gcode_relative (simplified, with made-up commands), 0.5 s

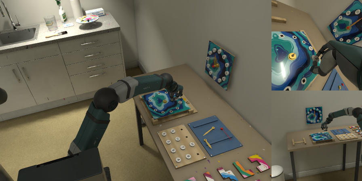R 347 -622 69, 0 0 -100, 42 -91 0, 10, tips 17 29 107, 18 63 108, 6 44 68. Base. Camera -487 -182 872, 77 -19 -61, -30 -95 -9

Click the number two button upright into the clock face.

G91 G1 X-16.7 Y0.2 Z-18.4 A0.0 B0.0 C-1.1 S7.9
